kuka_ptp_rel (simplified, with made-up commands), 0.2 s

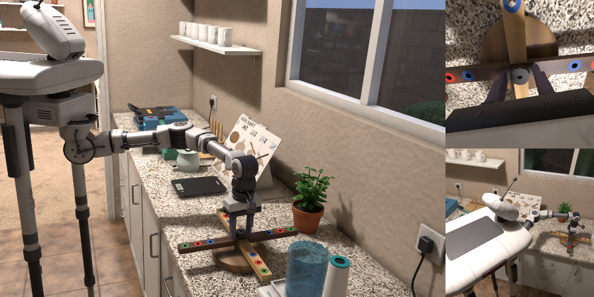R joints -27 97 93 72 82 89 4, 853 -101 970, 0 0 -100, -76 -65 0, 46. Torso joints 670. Base. Camera 1037 -1189 1626, -22 92 -33, 97 24 4

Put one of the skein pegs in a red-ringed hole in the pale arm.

PTP_REL {A1 -0.30, A2 0.79, A3 -0.46, A4 0.55, A5 -0.21, A6 0.25, A7 -0.86}
